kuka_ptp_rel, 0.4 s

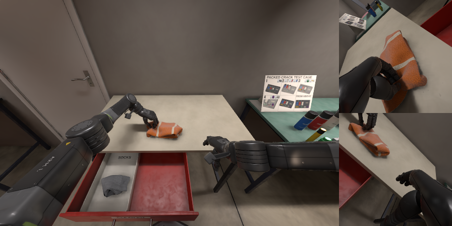R joints 103 62 -116 143 -141 68 -94, 367 -191 248, 6 1 -100, 99 13 6, 96, tips 15 -13 123, 21 106 124, 4 107 125, -12 107 121, -28 105 102. L joints 79 9 -79 20 117 -76 -88, 620 109 173, 0 -4 -100, 0 100 -4, 3, tips 16 -43 123, 21 -62 124, 4 -61 125, -13 -59 122, -28 -62 110. Torso joints 304. Base. Camera 95 -3 712, 78 -1 -63, -2 -100 0

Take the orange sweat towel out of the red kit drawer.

R: PTP_REL {A1 0.00, A2 0.15, A3 -0.04, A4 0.08, A5 -0.06, A6 -0.05, A7 -0.05}
L: PTP_REL {A1 -0.23, A2 0.72, A3 0.53, A4 0.17, A5 0.22, A6 -0.30, A7 -0.74}
L: GRIP(47.8)
L: SET_thumb({thumb_x -2.8, thumb_y 37.3, thumb_z 7.0})
L: SET_index({index_x 0.7, index_y -22.3, index_z 3.0})
L: SET_middle({middle_x -0.5, middle_y -18.7, middle_z 1.6})
L: SET_ring({ring_x 0.6, ring_y -15.1, ring_z -0.7})
L: SET_little({little_x 0.8, little_y -10.2, little_z -1.0})
